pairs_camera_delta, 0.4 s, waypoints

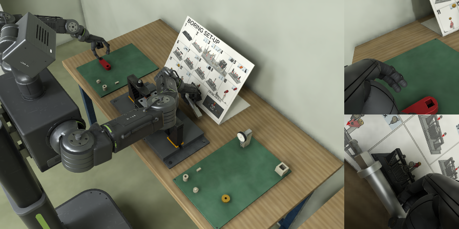R 82 -58 1548, 18 78 60, 88 -41 26, 13, tips 14 26 104, 20 51 105, 5 52 105, -8 35 47, -18 35 43. L -338 -293 1688, 23 82 52, -78 47 -41, 41, tips 13 -12 104, 20 -66 105, 5 -66 105, -8 -34 56, -18 -33 50. Base. Camera 1162, 0 -65 -76

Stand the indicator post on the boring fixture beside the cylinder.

R: position x=-1 y=-19 z=-43 rotation rx=+0.4 ry=+0.0 rz=+0.0 grip=-13 thumb thumb_x=-1 thumb_y=+25 thumb_z=-11 index index_x=-2 index_y=-12 index_z=-5 middle middle_x=+0 middle_y=-12 middle_z=-5 ring ring_x=-1 ring_y=+1 ring_z=+0 little little_x=+0 little_y=+0 little_z=+0 | L: position x=+0 y=+0 z=+0 grip=+1 thumb thumb_x=+0 thumb_y=+0 thumb_z=+0 index index_x=+0 index_y=-1 index_z=+0 ring ring_x=+0 ring_y=+0 ring_z=+0 little little_x=+0 little_y=+0 little_z=-1 | base forward=+0 left=+0 turn_left=+0.0
